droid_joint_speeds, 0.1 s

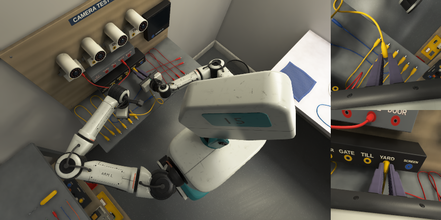R joints 65 21 -92 97 -6 -70 -89, 637 -17 85, 93 11 -35, 12 -99 0, 13. L joints 98 45 -92 112 -83 91 -61, 417 180 132, 0 0 -100, -79 61 0, 12. Torso joints 346. Base. Camera 79 234 1038, 25 -24 -94, -60 -80 4

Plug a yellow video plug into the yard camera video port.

[-0.01, 0.02, 0.00, 0.02, -0.03, 0.01, 0.03, 1.00, 0.00, 0.00, 0.00, 0.00, 0.00, 0.00, 0.00, 1.00, 0.000, 0.000, 0.000, 0.00]
